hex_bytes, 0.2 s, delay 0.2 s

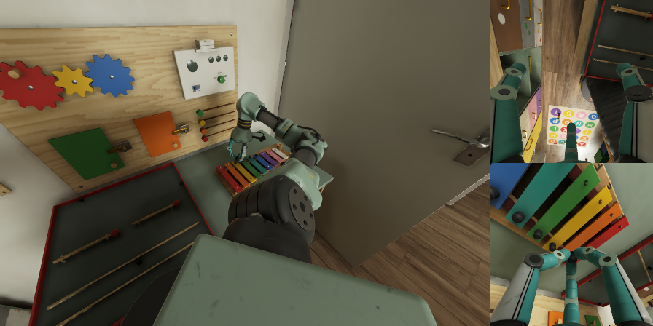R -32 480 580, -19 97 -17, -58 -24 -78, 9, tips 0 -11 146, 11 7 146, -11 6 146. L -565 300 -52, 0 100 0, 27 0 96, 142, tips 0 82 147, 71 -41 147, -71 -41 147. Base. Head -75 41. Camera 591, 0 66 75, 100 0 0

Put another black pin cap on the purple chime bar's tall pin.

88C5BF7AA8D78217FDFFF800800800800800800800800800800800800800800800000800800800800800800800800800800800800800800
